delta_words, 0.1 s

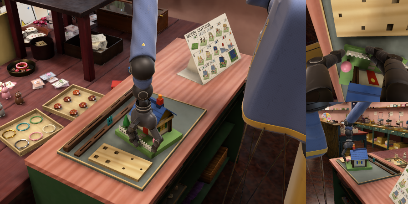R -32 1045 1222, 2 100 2, -82 1 57, 65, tips 0 -45 177, 15 32 176, -15 53 179. Camera 1107, 0 57 82, 100 0 0

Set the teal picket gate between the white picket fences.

R up 9 open 20t500492500i500518502m500505500
